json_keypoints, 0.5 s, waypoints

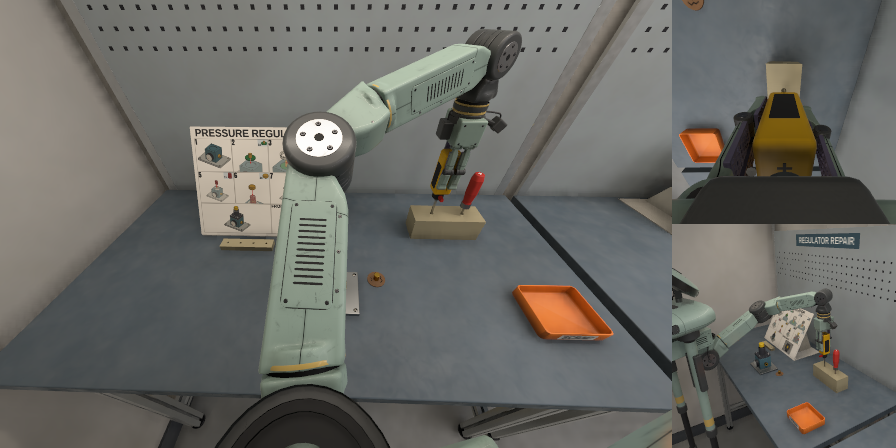R 625 -442 189, 2 -2 -100, 94 -34 2, 41. Base. Camera 235 -27 484, 70 -24 -67, -32 -95 0
{"arm": {"points": [623.2, -439.9, 309.1, 596.4, -431.4, 188.5, 654.2, -452.0, 189.8]}, "base": [0.0, 0.0, 0.000]}

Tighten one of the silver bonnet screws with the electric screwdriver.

{"arm": {"points": [619.7, -420.3, 371.5, 597.6, -413.5, 251.0, 646.5, -430.8, 252.2]}, "base": [-0.4, 0.3, 0.000]}
